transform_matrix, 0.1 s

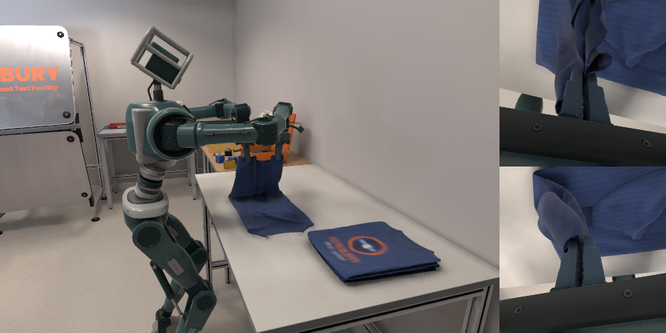R 504 -108 225, -8 9 -99, -10 -99 -8, 4. L 370 -90 224, 15 7 -99, -9 -99 -8, 4. Base. Camera -108 -1327 581, 35 89 -28, 93 -37 -1
right matrix: 0.992 -0.096 -0.082 0.504 -0.089 -0.992 0.088 -0.108 -0.090 -0.080 -0.993 0.225; gripper: 0.004
left matrix: 0.985 -0.086 0.147 0.370 -0.097 -0.993 0.071 -0.090 0.140 -0.084 -0.987 0.224; gripper: 0.004
base: 0.000 0.000 0.000

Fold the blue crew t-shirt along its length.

right matrix: 0.992 -0.096 -0.082 0.503 -0.089 -0.992 0.089 -0.108 -0.090 -0.081 -0.993 0.225; gripper: 0.000
left matrix: 0.985 -0.086 0.148 0.370 -0.097 -0.993 0.072 -0.090 0.140 -0.085 -0.986 0.225; gripper: 0.000
base: -0.003 -0.031 -0.001
